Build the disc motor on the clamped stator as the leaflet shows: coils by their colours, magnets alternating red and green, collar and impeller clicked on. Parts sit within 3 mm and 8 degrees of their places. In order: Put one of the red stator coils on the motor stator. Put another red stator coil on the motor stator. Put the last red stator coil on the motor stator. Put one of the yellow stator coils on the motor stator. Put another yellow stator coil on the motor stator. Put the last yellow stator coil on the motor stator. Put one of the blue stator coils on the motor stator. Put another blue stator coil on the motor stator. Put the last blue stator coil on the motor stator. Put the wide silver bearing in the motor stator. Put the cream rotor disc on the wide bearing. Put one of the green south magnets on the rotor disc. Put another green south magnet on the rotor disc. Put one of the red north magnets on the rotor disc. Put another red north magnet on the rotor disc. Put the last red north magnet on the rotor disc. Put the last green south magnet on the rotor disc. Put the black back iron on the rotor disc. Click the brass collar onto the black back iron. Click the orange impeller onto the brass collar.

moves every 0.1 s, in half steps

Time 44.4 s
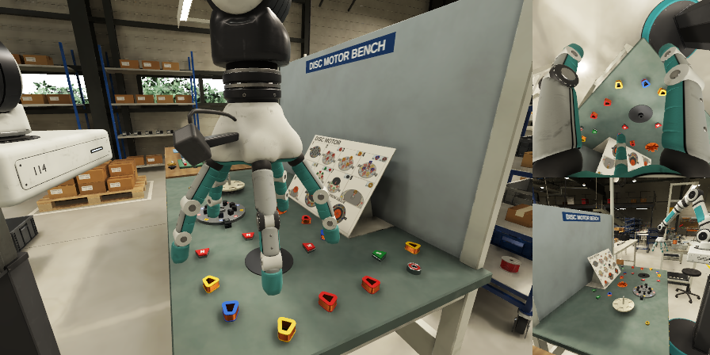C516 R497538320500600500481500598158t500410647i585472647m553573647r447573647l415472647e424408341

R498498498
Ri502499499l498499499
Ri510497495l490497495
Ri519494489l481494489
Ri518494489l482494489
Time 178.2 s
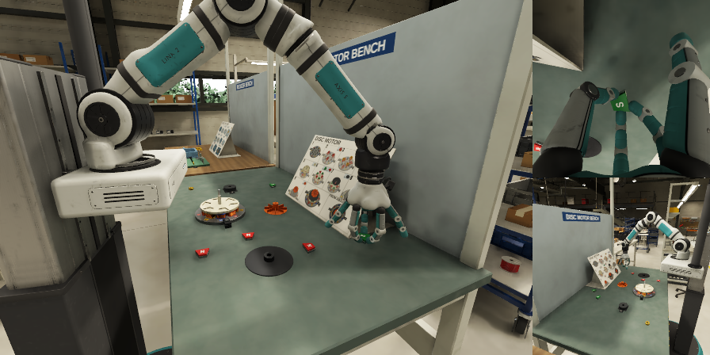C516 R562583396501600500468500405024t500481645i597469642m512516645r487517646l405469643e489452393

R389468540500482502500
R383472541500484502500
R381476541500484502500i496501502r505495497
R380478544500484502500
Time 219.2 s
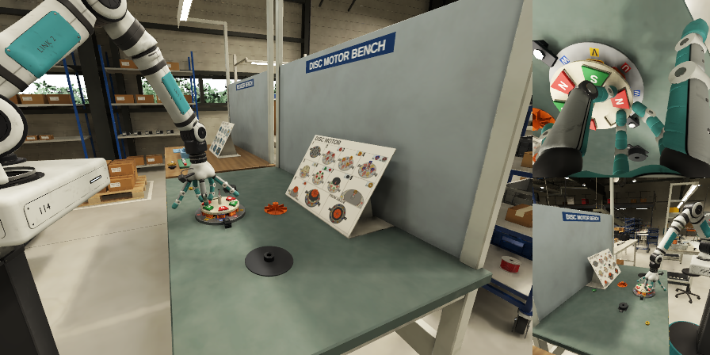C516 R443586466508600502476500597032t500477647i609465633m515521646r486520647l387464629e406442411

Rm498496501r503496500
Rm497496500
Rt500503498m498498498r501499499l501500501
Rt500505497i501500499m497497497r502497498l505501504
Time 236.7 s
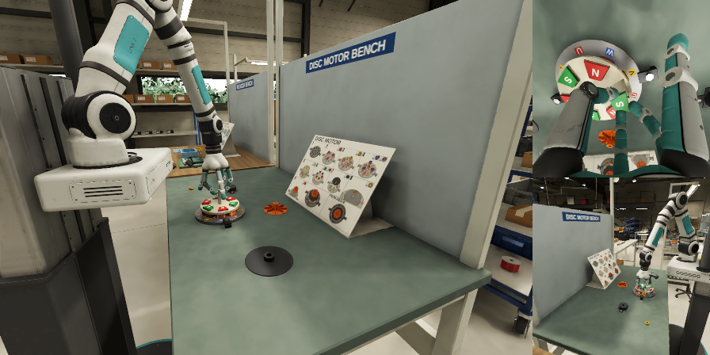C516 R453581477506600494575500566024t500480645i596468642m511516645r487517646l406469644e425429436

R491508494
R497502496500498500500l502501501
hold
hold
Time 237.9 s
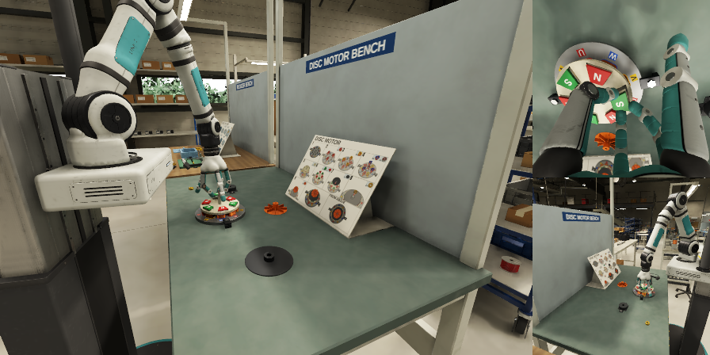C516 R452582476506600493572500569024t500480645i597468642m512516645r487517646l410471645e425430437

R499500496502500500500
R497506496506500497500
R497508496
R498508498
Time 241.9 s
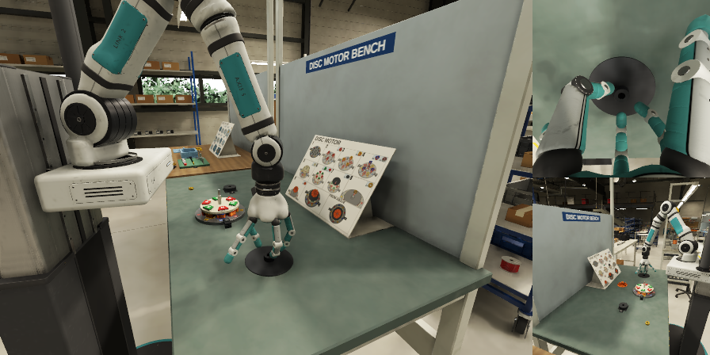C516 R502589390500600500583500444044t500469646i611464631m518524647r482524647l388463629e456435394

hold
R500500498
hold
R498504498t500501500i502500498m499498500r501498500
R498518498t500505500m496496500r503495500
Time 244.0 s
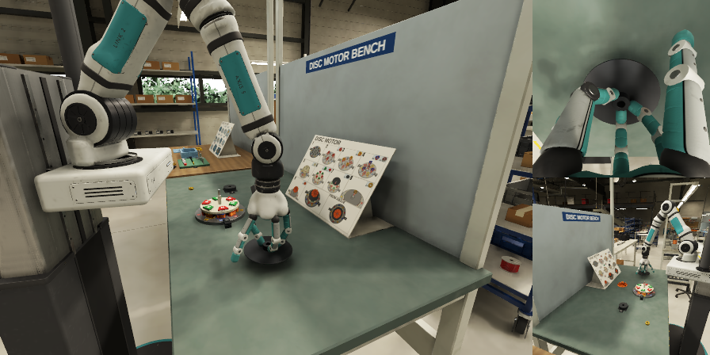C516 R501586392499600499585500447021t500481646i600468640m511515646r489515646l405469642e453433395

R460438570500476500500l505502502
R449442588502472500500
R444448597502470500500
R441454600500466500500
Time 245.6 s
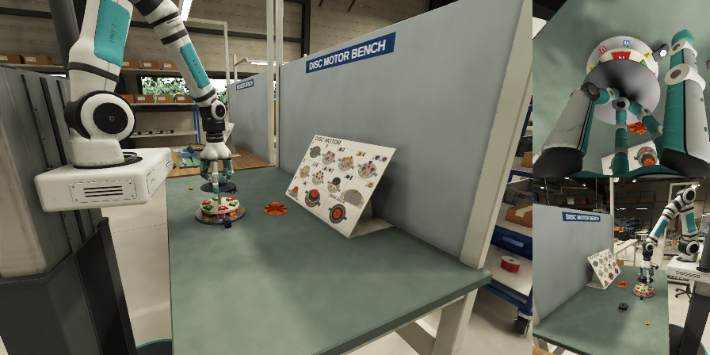C516 R457568463500600499591500542021t500481645i600467640m510515646r489514646l410471644e420422418

R498500498502498500500
hold
hold
R500502500
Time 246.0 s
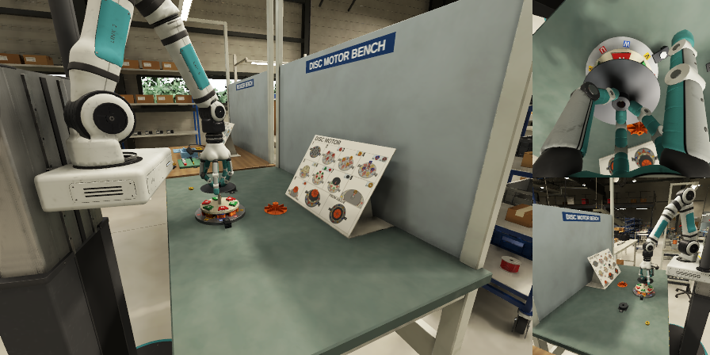C516 R456568463500600500590500543021t500481646i600467640m510515646r489514646l410471644e420422418

R502506502
R500510500
R500516498
R499522496
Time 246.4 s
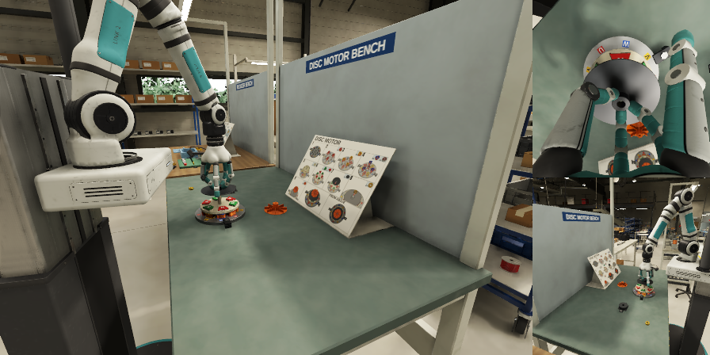C516 R457571464500600500590500543021t500481646i600467640m510515646r489514646l410471644e422423421

R500526498
R500528498
R500528498
R498524498
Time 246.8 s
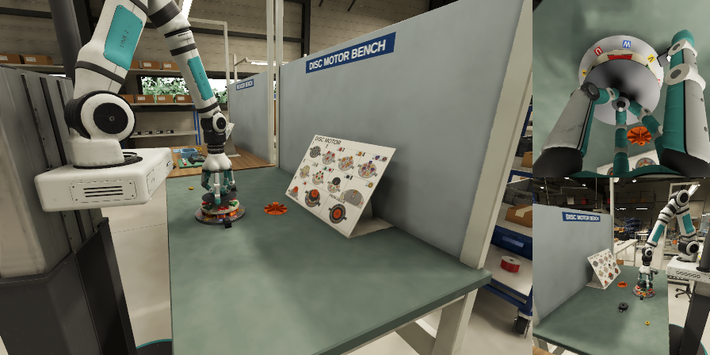C516 R457578464500600500590500543021t500481646i600467640m510515646r489514646l410471644e427426426

R498520498
R500516498
R500512498
R500506498
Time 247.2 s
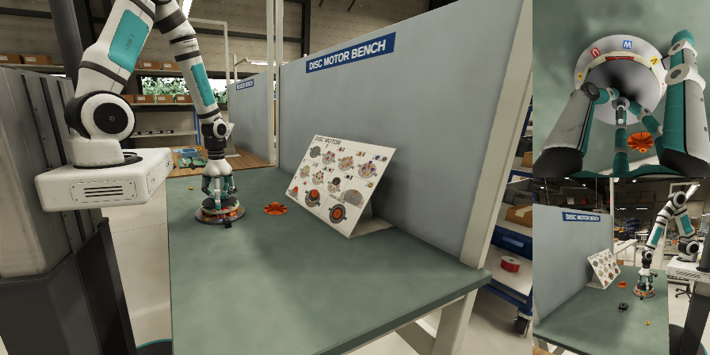C516 R457583464500600500590500543021t500481646i600467640m510515646r489514646l410471644e430428430

hold
hold
Rt500512494i499500500m493489494r508491494l501500501
Rt500504498i499500500m498496498r503497498l501500500
R498496498t500499500i501500500m500501500r500501500l500500499
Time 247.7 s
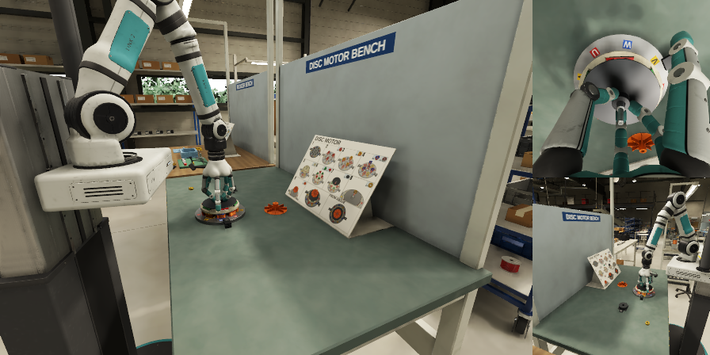C516 R457583464500600500590500543022t500480646i599468640m511515646r489515646l411471645e430428430

Ri501500500l499500500
Rm500501500r500501500l499500500
Rt500500499m501500499r500500499
Rt500497499i501500500m502502499r498502499l499500499
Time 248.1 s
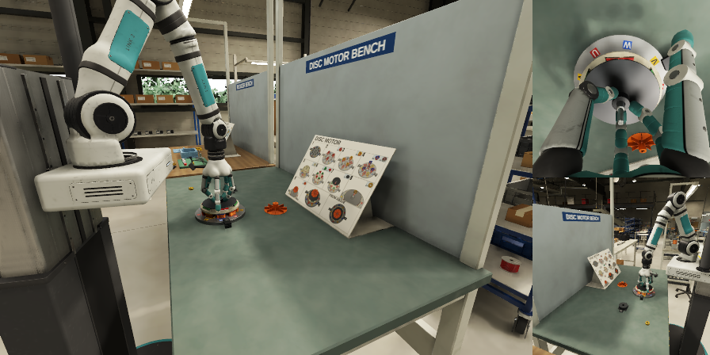C516 R457583464500600500590500543026t500479646i600467640m512517646r488517646l410471644e430428430

R500496498t500492500i505498496m505506500r495506500l492497496
R499484496t500492501r495508501l485495491
R499466496t500495501i510497492m504505501r496506501l485495490
R498436500i509497492l487496490
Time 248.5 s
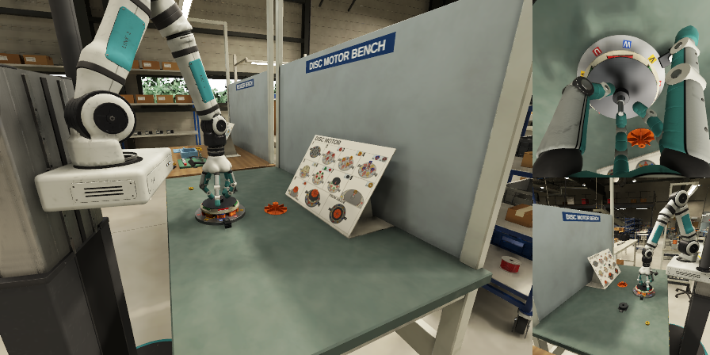C516 R457578464500600500590500543042t500471646i605466636m516523646r483524646l396466636e427426427

R495410505l491497493
R489400516500498500500i506498494
R483406529l497499497
R476434547498496500500l498499498
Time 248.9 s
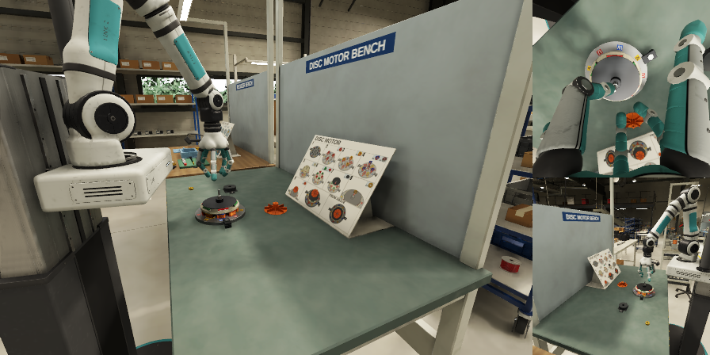C516 R454557469501600500590499544043t500471646i608465634m517524647r482524646l389464630e415420413

R468466563498492502500
R460502582500488502500
R452528598500480500500
R446544605500464500500
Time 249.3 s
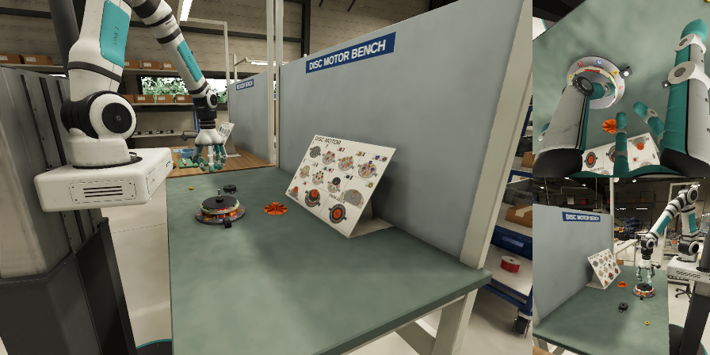C516 R445559488501600499583500556043t500471646i608465633m517524647r482524646l387463629e416422422

R439550604502450502500
R433552601502444502500
R426552597502444502500
R421556591502454502500
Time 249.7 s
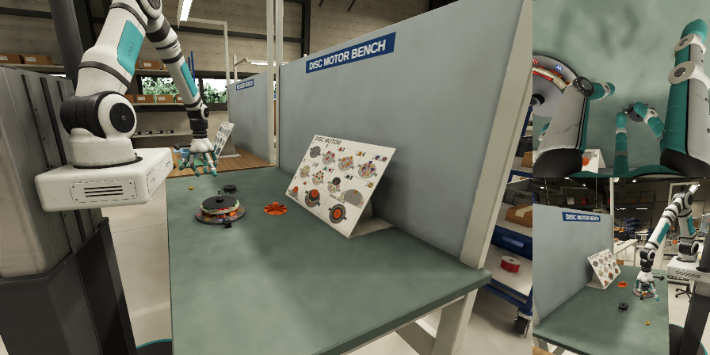C516 R430571511500600499555501584043t500471646i608465633m517524647r482524646l387463629e415431443

R420560587502468502500
R422562585502478502500
R427562580502484502500
R437554566502488500500
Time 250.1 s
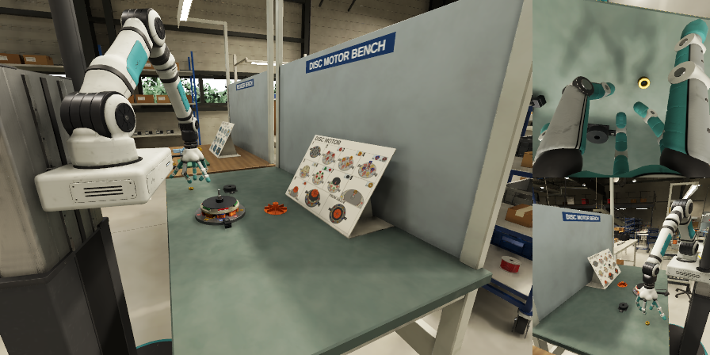C516 R413585529500600499541501591043t500471646i608465633m517524647r482524646l387463629e410444460

R450546550502488500500
R469532532504488501500
R484522515502490502500
R495510505502494502500
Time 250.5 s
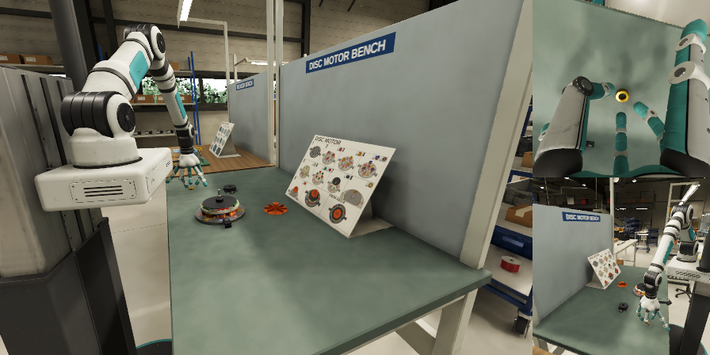C516 R407591535500600499533501594043t500471646i608465633m517524647r482524646l387463629e406452468

hold
hold
hold
R502514500t500503500m498497500r502497500
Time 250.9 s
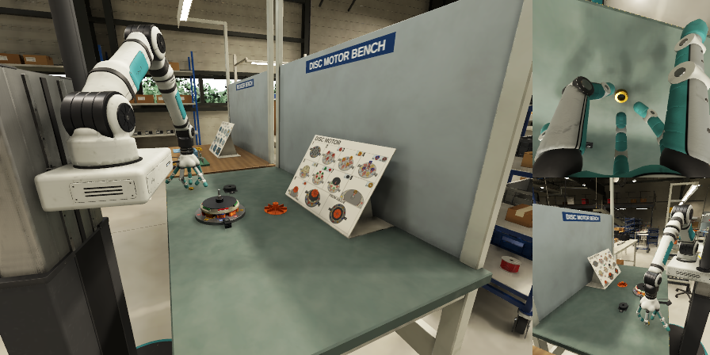C516 R407592536500600500533500594043t500471646i608465633m517524647r482524646l387463629e406452468

R502528500t500506500m496494500r504495500
R502524500t500509500m494492500r506492500
R502508500t500511500r507491500
Rt500505500m497496500r503496500
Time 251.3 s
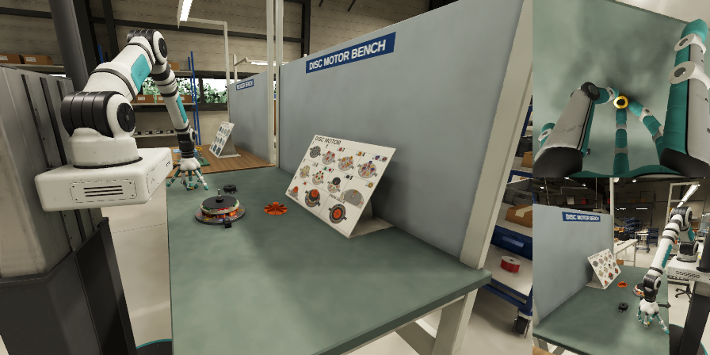C516 R407596536500600500533500594023t500481647i608465633m512516647r489516647l387463629e406455470

R499502496t500504500m497496500r503496500
Rt500503498i504499496m498497498r501498498l501501501
Rt500507496i501500499m496495496r504495496l504502504
Rt500510494i498501502m495493495r506493495l506502505
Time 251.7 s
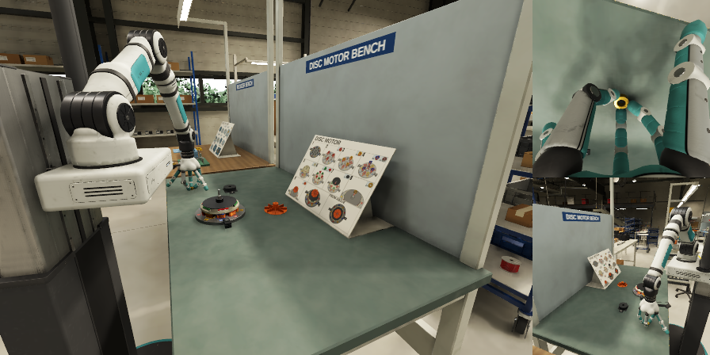C516 R407596536500600500533500594019t500483646i607465634m510515646r489514646l389464631e406455470

Ri496501503l506502505
R502498498i495501503l506502505
R501492496i496501503m496493496l506502505
R500480498i494502504l506502504
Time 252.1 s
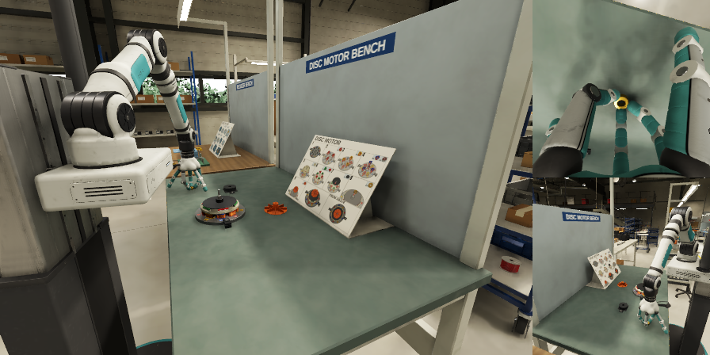C516 R407595536500600500533500594019t500483645i602466638m510514646r490514646l396466637e406454470

R501466496i494502504l506502504
R512452486500502500500l506502504
R525444469500506500500i496502502l507502504
R546442441500516500500i496502502l507502504
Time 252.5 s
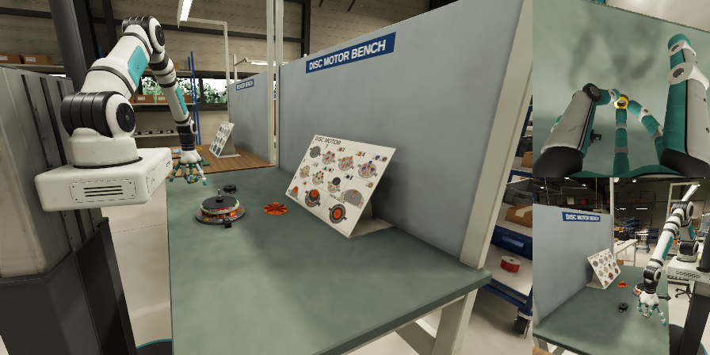C516 R411585531500600500537500593019t500483645i595469642m510514646r490514646l404469641e407447464

R564444415500524500500i496501502l507502504
R574448400500532500500i496501502l506502503
R574452393498536500500
R574456389498540498500i497501501m495493496
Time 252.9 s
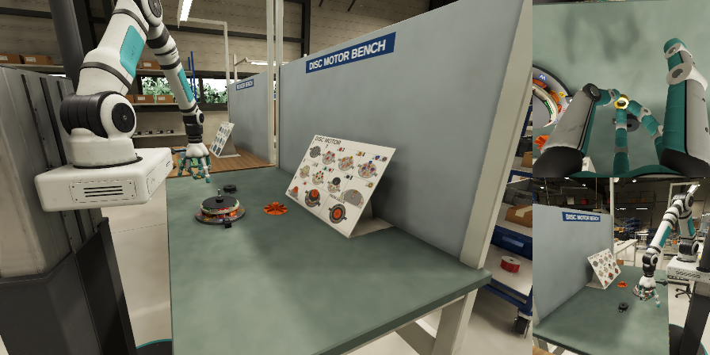C516 R427574510499600501558500581019t500483645i591470644m510514646r490514646l411471645e414434448

R573460387498544498500
R573468385498544500500
R573476383498540500500
R573484383498532498500
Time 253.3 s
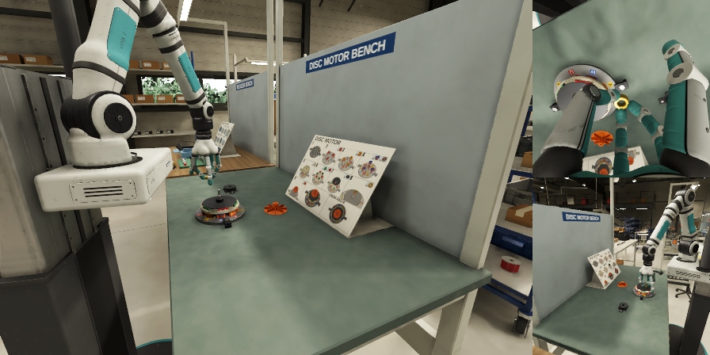C516 R443567485499600501580500560019t500483645i590471645m510514646r490514646l411471645e417425429

R570494390498526498500
R560502406498520498500
R550508426498516498500
R534510451498512498500
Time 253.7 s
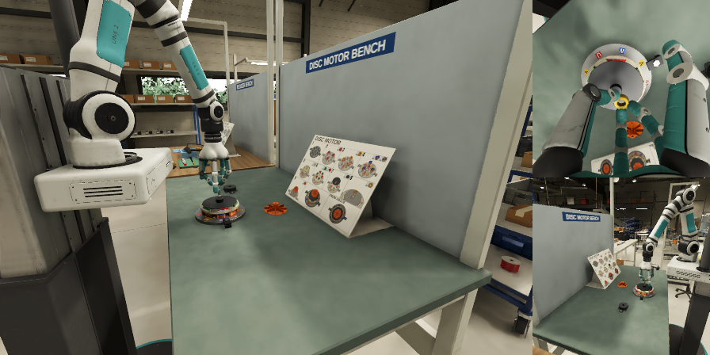C516 R455568466499600500588501547019t500483645i590471645m510514646r490514646l411471645e420422419

R519510472500512498500
R508506486
R501502494
hold
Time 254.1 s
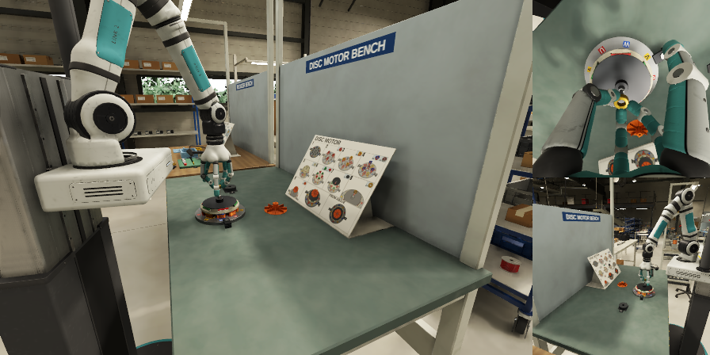C516 R456570464500600500590500544019t500483645i590471645m510514646r490514646l411471645e421422419

hold
R502502498498500498500
R502508500
R502516500
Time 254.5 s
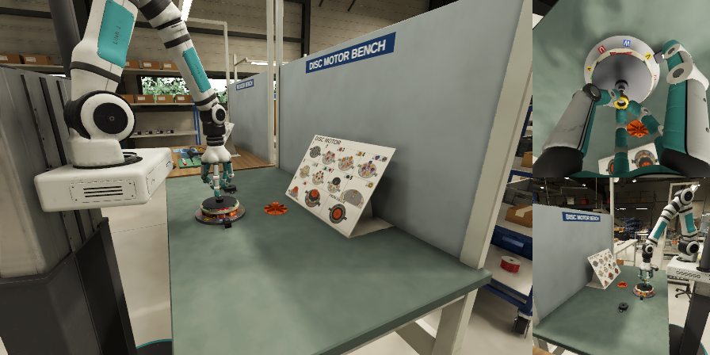C516 R457571464501600499590500544019t500483645i590471645m510514646r490514646l411471645e422423420

R500520498
R500522498
R499524496
R500522498
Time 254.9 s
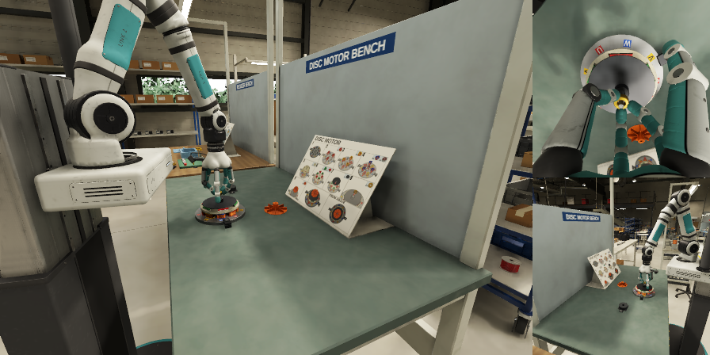C516 R457577464501600499590500544019t500483645i590471645m510514646r490514646l411471645e425425425

R500520498
R500516498
R500512498
hold
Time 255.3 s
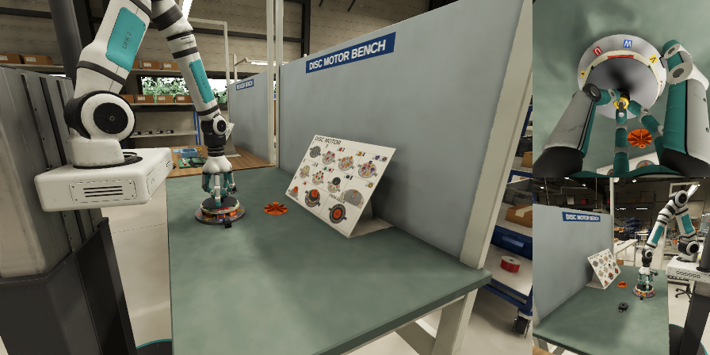C516 R457580464501600499590500544018t500483645i590471645m510514646r490514646l411471645e428426428

hold
R500502498t500512494i501500500m494491495r506491495l498500499
R500504498t500521486i503499499m489483488r512484488l496499498
R500504498t500529479i502499499m484477482r516478482l497499499
R500506498t500529478i499500500m484478482l500499500
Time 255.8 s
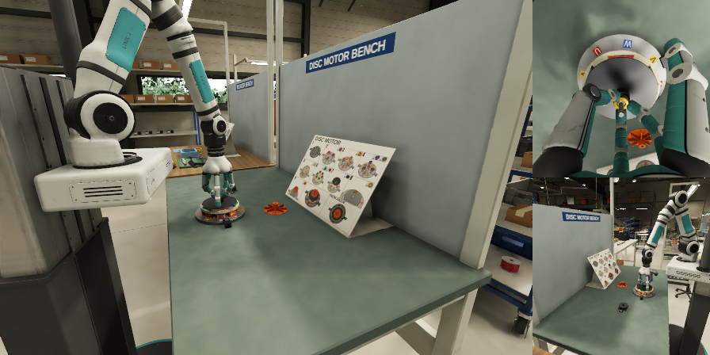C516 R457580464501600499590500544017t500484645i592470644m510513645r490513645l408470644e428426428

R500508498l502500501
R500512498i498501501
R500514498m485478482l502501501
R500518498
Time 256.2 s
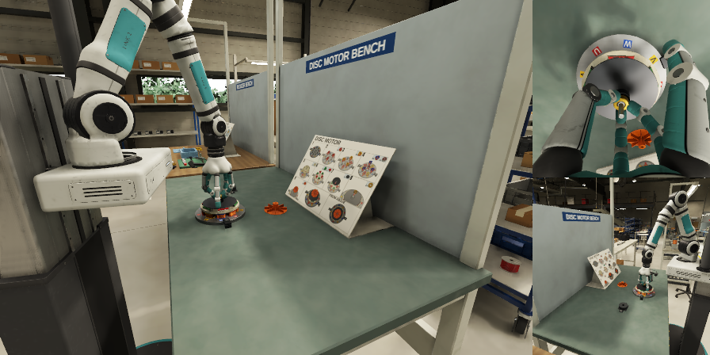C516 R457580464501600499590500544016t500484644i590471645m509513645r490513645l410470644e428427428

R500520498
hold
R501518496
hold
hold
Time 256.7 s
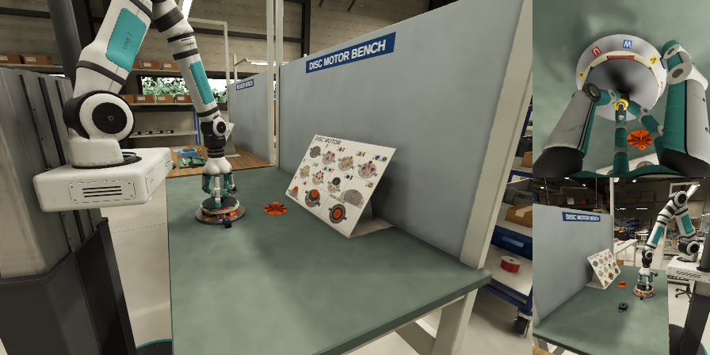C516 R457581464501600499590499544016t500484644i589471645m509513644r490513645l410471645e429427429

R499510496
R499504496
R502500498
R502496498
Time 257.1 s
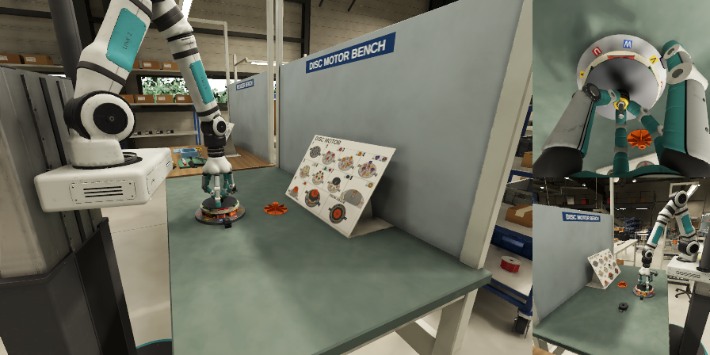C516 R457580464501600499590500544016t500484644i589471645m509513645r490513645l411471645e428427428

R500494498
R499494496
R500494498m484478481r516478481
R500494498
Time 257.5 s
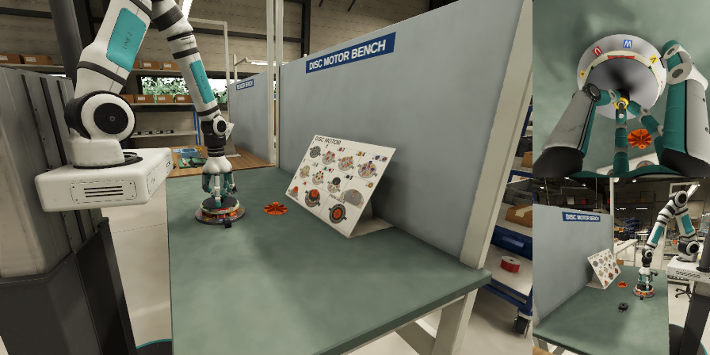C516 R457580464501600499590500544016t500484644i589471645m509513645r490513645l411471645e428427428

hold
hold
R500496498t500522485m488482487r513483487
R500498498t500508496m496494496r505494496
Rt500499500m500501500r500501500
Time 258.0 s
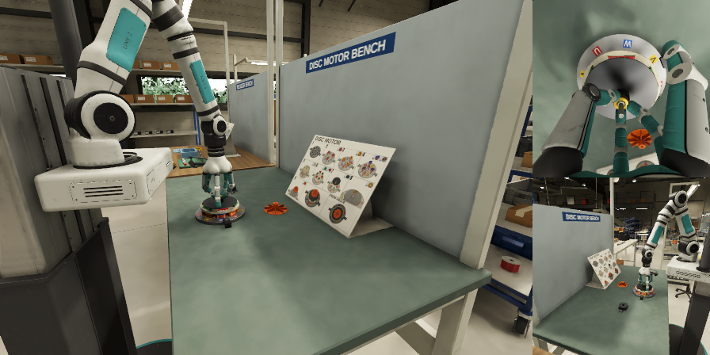C516 R457580464501600499590500544018t500483645i589471645m509514645r489513646l411471645e428427428

hold
Rt500500499m500500499r500501499
R500500498t500500499m500500499r500500499
Rt500498499m502502500r498502500
Rt500493500i508497496m505507501r495506501l492498496
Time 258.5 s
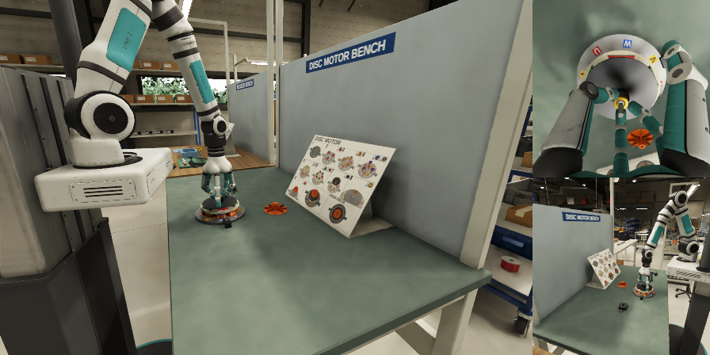C516 R457580464501600499590500544024t500480645i590471645m511516645r488515645l410471645e428427428

Rt500491501i515495491m505507501r496507501l485495491
Rt500493502i516495490m504505501r497506501l484495490
Rt500497501i513496491l486495490
R499496496i510497492l490497492
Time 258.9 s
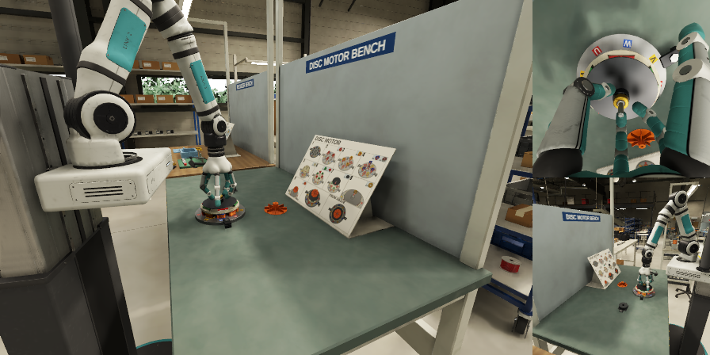C516 R457580464501600499590500544039t500472646i607465634m515522646r484522646l392465634e428427428

R499484496r499501500
R500468498500502500500i504499496l496499497
R500448500500510500500
R504434501500520500500
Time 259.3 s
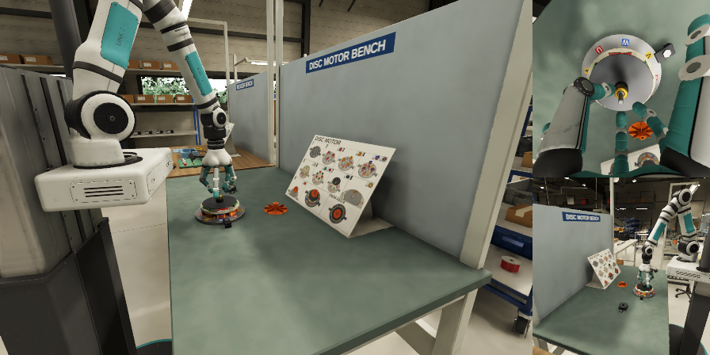C516 R457572464501600499592500539039t500472646i612464630m516522646r484523646l387464629e424424423

R523442506500526500500m501501500
R547462514500528500500
R581486520500522500500
R610506523500512500500
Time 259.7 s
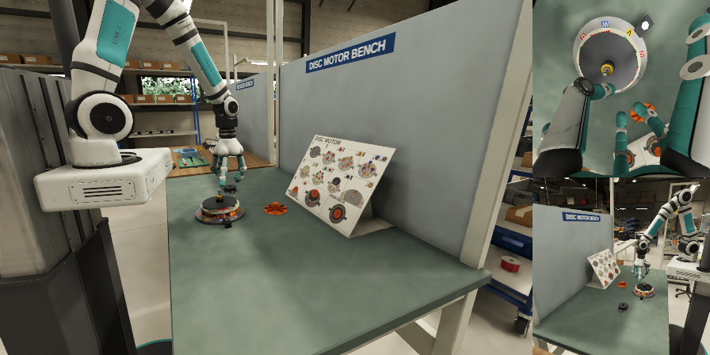C516 R471565468500600499598500522040t500472646i612464629m516523646r483523646l387464629e424423420

R623524519500506500500
R624536512502504500500
R621548507
R610556503
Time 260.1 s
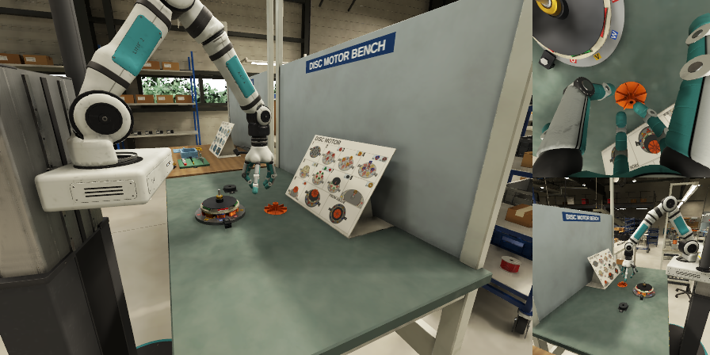C516 R498574470499600500598501519040t500472646i612464629m516523646r483523646l387464629e443433429

R586558501500500498500
R559554500
R532542498502502498500
R512528498
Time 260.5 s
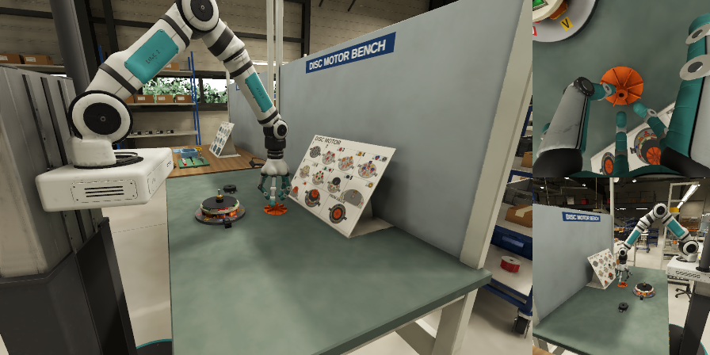C516 R509585471499600500598501518040t500472646i612464629m516523646r483523646l387464629e455443433

R502512498
hold
hold
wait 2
R500518498500498500500t500503500m499498500r502498500
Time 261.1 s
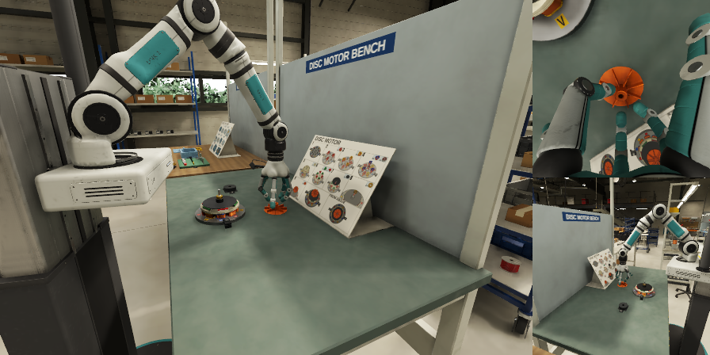C516 R510586471500600500598500518040t500472646i612464629m516523646r483523646l387464629e456444434

R500534498t500506500m497495500r504495500
R500528498t500509500m495492500r506492500
R497510496t500510500m493491500r506491500
Rt500508500r505493500
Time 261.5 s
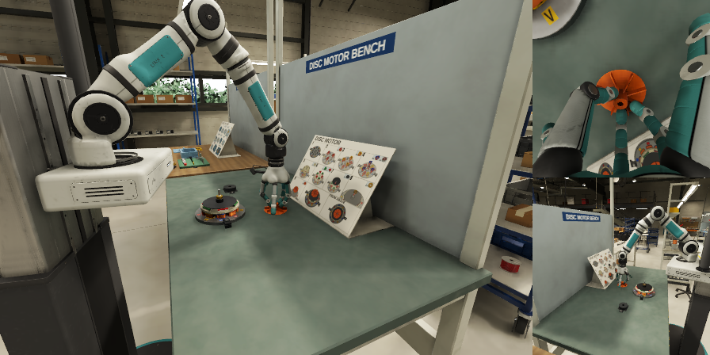C516 R510592471500600500598500519024t500481646i612464629m512516647r488516647l387464629e459447436

Rt500508496i499500501m495494496r505493496l502500501
Rt500518488i497501503m490486490r510485489l504501503
Rt500528478i495501504m485479482r516478481l506502505
Rt500529478i494502505m484478482r516478481l506502505
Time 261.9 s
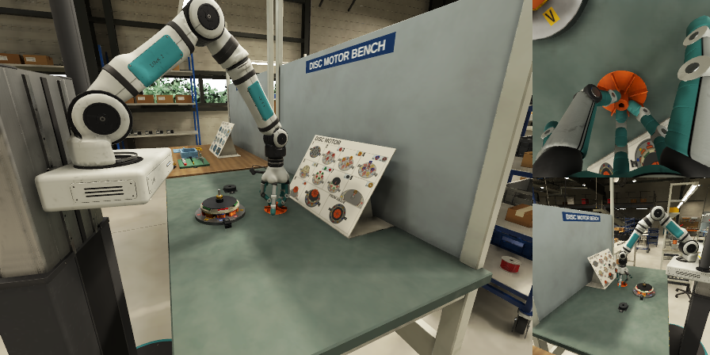C516 R510592471500600500598500519015t500485645i610464632m509513645r491513646l391465632e459447436

Ri494502505r516478481l506502505
R498494498i494502505m484478482l506502505
R498490498i494502504l506502504
R500480498i494502504l506502504
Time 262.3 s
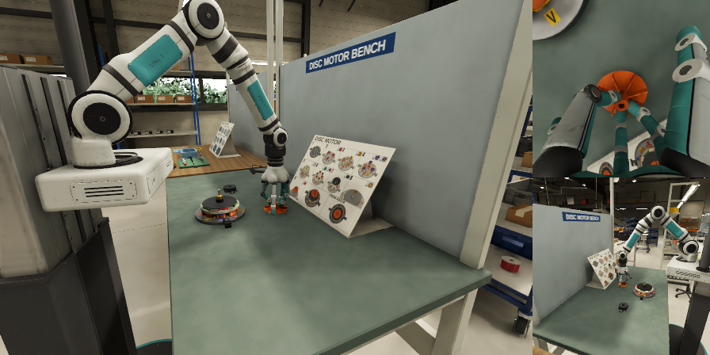C516 R509591471500600500598500519015t500486644i603467637m509513645r491513646l398467638e458447435

R498466498i494502504l506502504
R487446496500496500500i493502504l507502504
R470432493500490500500i493502504r516477480l507502504
R437424489500488500500i493502504
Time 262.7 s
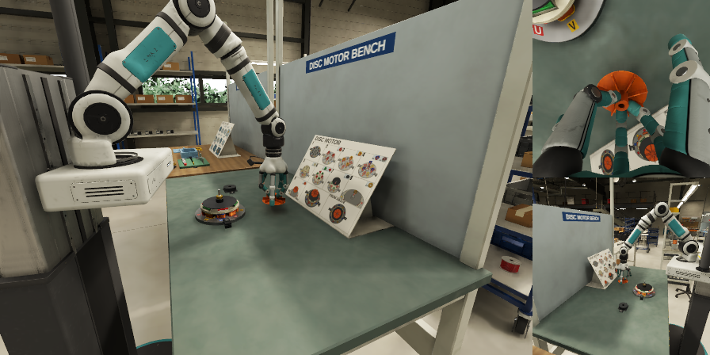C516 R507580470500600500597500523015t500486644i595469642m509513645r491513646l406469643e452440432

R406424486500490500500i495502503l504502502
R385432484500492500500
R377442483498494502500
R374456486498492502500
